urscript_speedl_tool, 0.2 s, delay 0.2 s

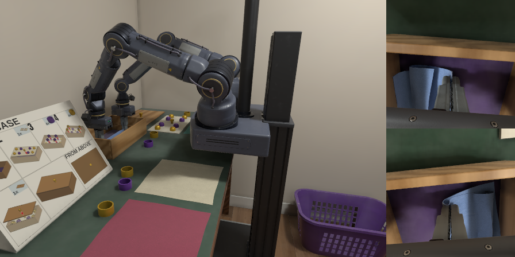R -353 421 1255, 1 100 0, 97 -1 -25, 2. L -406 422 1041, 1 100 0, -97 1 25, 2. Base. Camera 464, 1 32 95, 100 -2 0

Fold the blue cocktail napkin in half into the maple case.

speedl(in_tool([-0.001, -0.085, 0.021, 0.00, 0.00, 0.00]), a=5) # right
rq_move(255) # right
speedl(in_tool([-0.001, 0.083, 0.017, 0.00, 0.00, 0.00]), a=5) # left
rq_move(255) # left
set_base([0.000, 0.000, 0.00])
